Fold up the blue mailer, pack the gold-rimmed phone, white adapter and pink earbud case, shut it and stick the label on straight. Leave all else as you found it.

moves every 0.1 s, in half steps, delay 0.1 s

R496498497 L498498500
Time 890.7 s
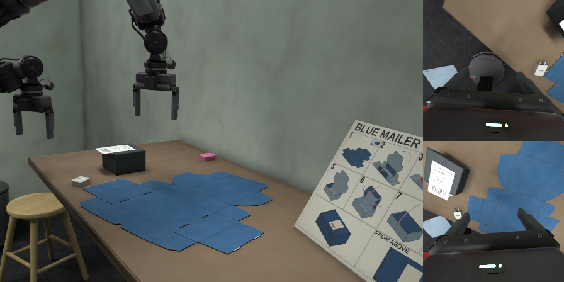C513 R458553545500600500595500468110e447456476 L360575561500600500595500468110e283552525

B500498499
B499494497
L498500498 B497487494
B496480490
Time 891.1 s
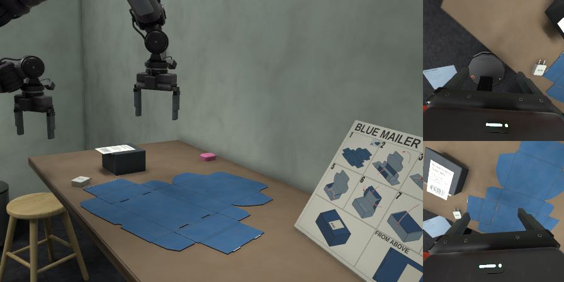C513 R460553543500600500595500467110e448456475 L361575560500600500595500467110e284551524

B495474487
B494469484
R500498498 B493464482
B492459480
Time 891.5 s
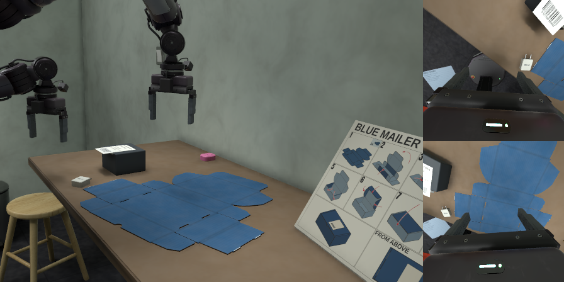C513 R474553530500600500593500463110e457456464 L376575551500600500593500463110e296551520

B491455478
B490452475
B490449474
B489446473
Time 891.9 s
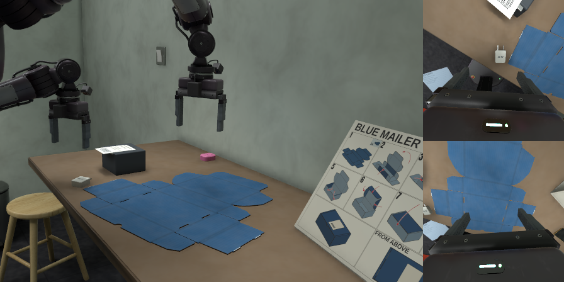C513 R495553508500600500590500457110e473456445 L399575536500600500590500457110e316551511

B489445473
B488445472
B488445472
B489445472
